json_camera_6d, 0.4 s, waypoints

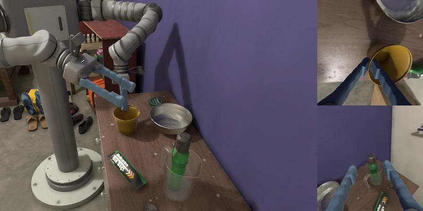R -97 -36 613, 87 49 3, -27 53 -81, 66. L -157 7 1000, 2 93 36, 29 34 -89, 2. Camera 673, 9 -82 -56
{"right": {"position": [-0.097, -0.036, 0.613], "rotation": [0.416, -0.691, -0.591, -0.268, 0.528, -0.806], "gripper": 0.066}, "left": {"position": [-0.157, 0.007, 1.000], "rotation": [0.956, -0.120, 0.269, 0.294, 0.338, -0.894], "gripper": 0.002}}

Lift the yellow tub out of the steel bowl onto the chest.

{"right": {"position": [-0.097, -0.036, 0.613], "rotation": [0.416, -0.691, -0.591, -0.268, 0.528, -0.806], "gripper": 0.066}, "left": {"position": [-0.157, 0.017, 1.007], "rotation": [0.958, -0.116, 0.263, 0.287, 0.339, -0.896], "gripper": 0.000}}
